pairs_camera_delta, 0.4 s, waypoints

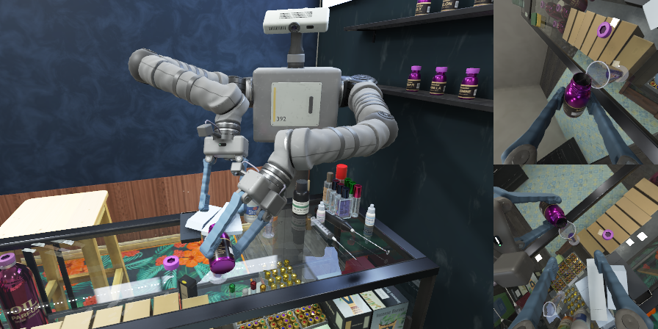R -56 96 674, -5 99 -16, -96 0 29, 77. L -52 166 543, -60 78 -17, 55 55 63, 41. Camera 1355, -2 -94 -35

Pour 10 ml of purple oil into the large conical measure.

L: position x=+0 y=+0 z=+0 grip=-9
